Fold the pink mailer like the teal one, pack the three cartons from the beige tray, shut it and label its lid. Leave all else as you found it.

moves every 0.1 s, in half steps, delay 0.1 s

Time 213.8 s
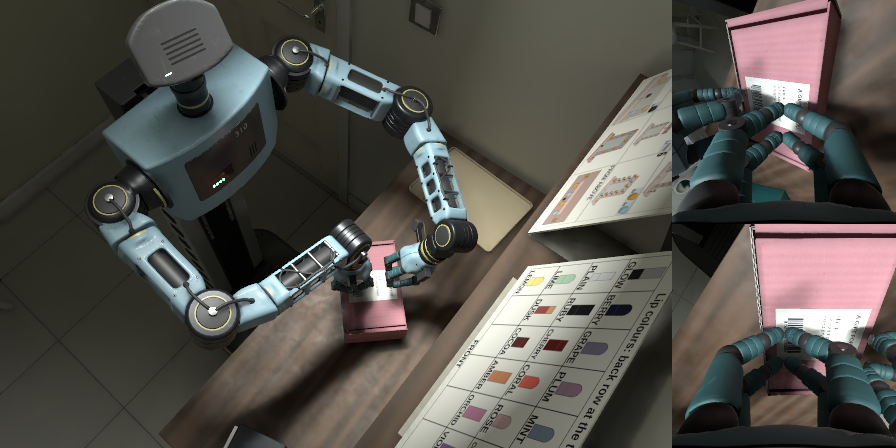C563 R502802367504600500600496508001t519492629i519509629m481508629r481491628e438734323 L527796369451587497587550505000t518507629i519494631m481492631r481505630e532743444

R510500503t500519489i500473482m500473482r500527482 L562434560503466488500t500522502i500477501m500479501r500524501
R528500504t500518490i500475483m500474482 L560446584505450486500t500519501i500478501m500481501r500522501
R546502505t500511494i500484490m500483489r500517490 L553458603507438485500i500487500
R559504506t500504498i500493496m500492496r500507496 L550464609507434485500t500503499r500505499
R552510504t500497501i500503501m500502501r500498501 L543470597505438488500i500499499m500499499
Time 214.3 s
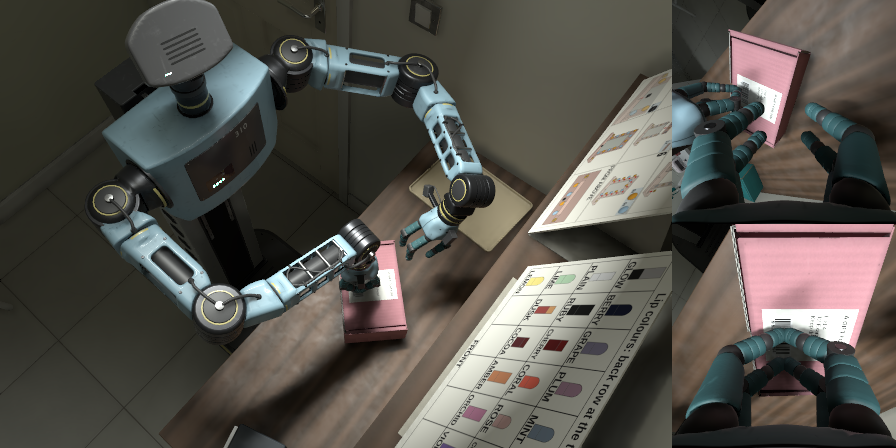C563 R509802367503600500600497508000t519495628i519506627m481505627r481494627e442735328 L541784386464592484584539538043t518530631i519471632m481471632r481529631e536735467

R540518503t500496502i500504502m500503502r500496502 L534476582505448490500t500499500
R520524499m500503501 L520484553504466494500
R508526497t500506498i500491496m500492496r500508496
R500522498t500516492i500478487m500479487r500522487 L501496508502494500500r500499500
R498516498t500520488i500472481m500473480r500528480 Lt500499500i500501500m500501500
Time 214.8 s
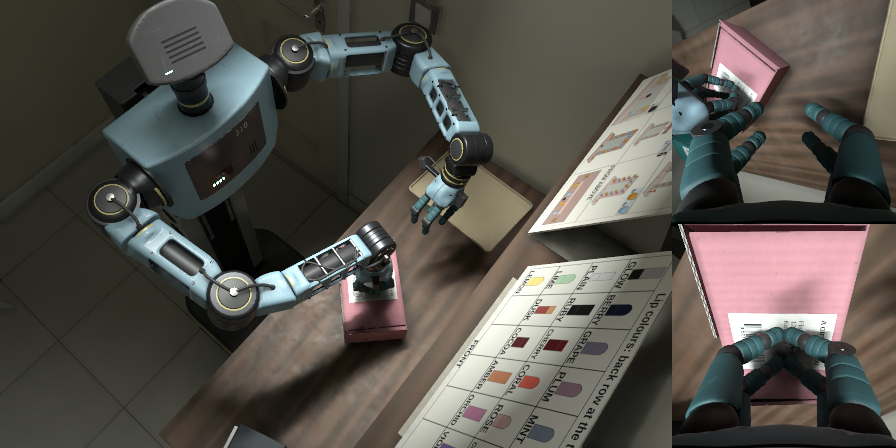C563 R514807368503600500600497508000t519495628i519506627m481505627r481494627e445737333 L546780397473594478574534558042t518529631i519471631m481471631r481529631e534732480

R498512500t500514492i500479487m500480486r500521487 L498500500
Rt500507497i500488494m500489494r500511494
R500506500t500511494i500482489m500482489r500518489e502496502
R500500500t500518490i500473482m500473482r500527482 Le502494498
R498492500
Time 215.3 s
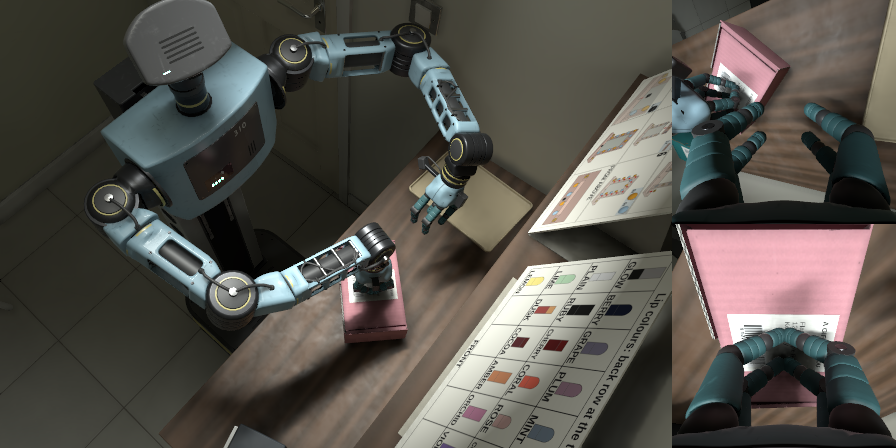C563 R514807368503600501600497509000t518496627i519506627m481504627r481494627e446737333 L546781397473594478573534559041t518528631i519472631m481472631r481528631e534732480

R498486500t500519490i500472482m500472482r500528482
R496472500m500472481
R494460500t500520489m500471481r500529481
R496462500i500471481m500471480
Rr500530480
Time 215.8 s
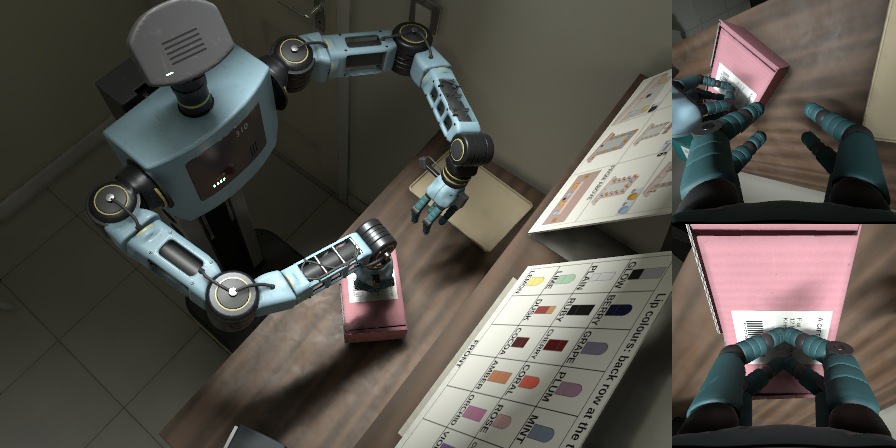C563 R514802368504600500600496508000t518496629i519506628m481504628r481495628e446735332 L546781397473594478573534559041t518528631i519472631m481472631r481528631e534731480

Rt500520488m500470479
Rt500519489i500473482m500472481r500528481
R496500498t500513493i500481489m500480488r500520488
R496498498t500508496i500488493m500487492r500513493
R494476496t500502498i500494496m500494496r500506496
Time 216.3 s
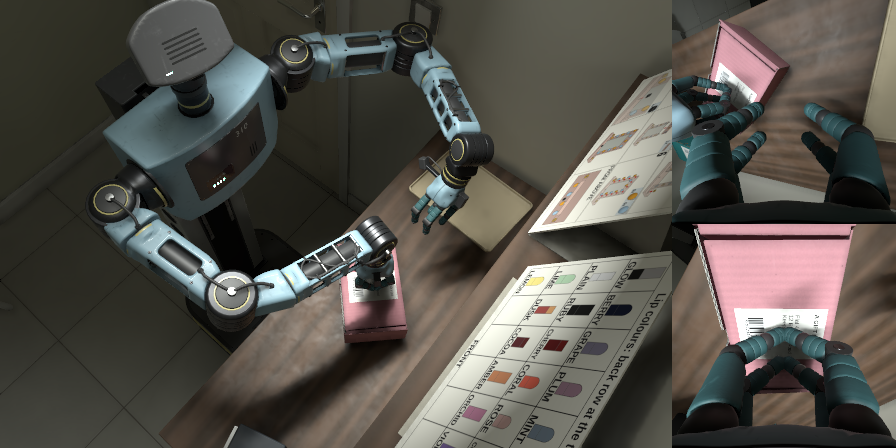C563 R514801368503600500600497508000t518496629i519506629m481505629r481494629e446734332 L546781397473594478573534559041t518528631i519472631m481472631r481528631e534731480

R489450493t500487501i500510500m500510500r500490500
R468434468t500477502i500523502m500524502r500476502
R444436440t500476502i500525503m500526502r500475502e448464437
R422446413t500485501i500517502m500518502r500483502e420468419
R411454398t500494500i500507501e406474418
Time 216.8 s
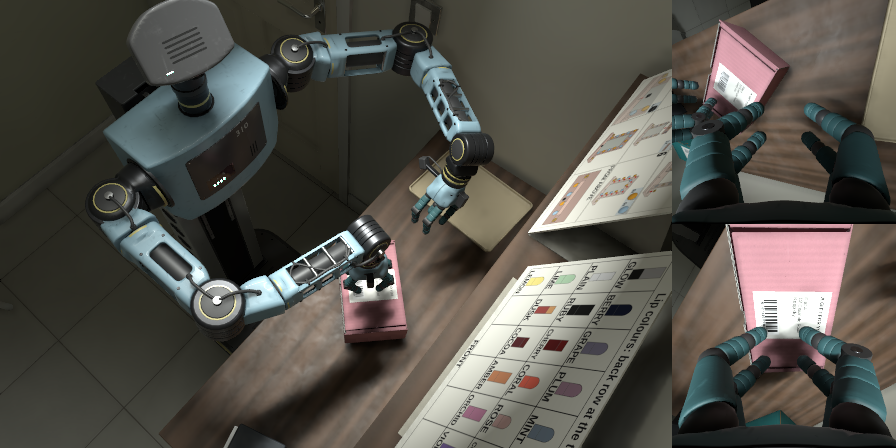C563 R507789360504600500600496508042t518471631i519528631m481528631r481471631e438728322 L546781397473594478573535559041t518528631i519472631m481472631r481528631e534731480

R405462394t500499500m500502500r500498500e399480425
R405464394t500501500r500501500e395482435
R405464396i500499500m500499500e390480443
R405464396m500499500
R413470406t500501500
